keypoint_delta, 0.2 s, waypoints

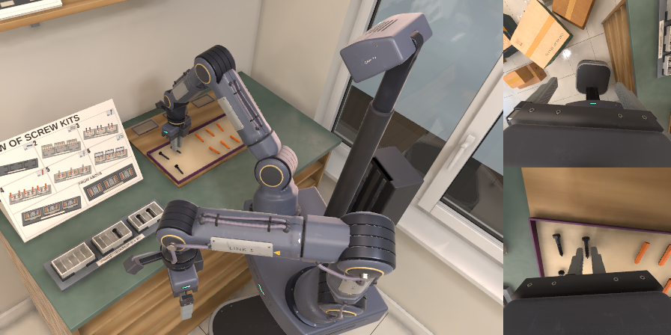R -142 1096 1156, 0 100 1, 56 -1 83, 15. L -47 816 428, 0 100 0, -35 0 94, 110. Base. Camera 1135, 9 71 70, 99 -13 0

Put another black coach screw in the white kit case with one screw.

R500512500499500500499500500 L500500500500500500500500500 B500500500
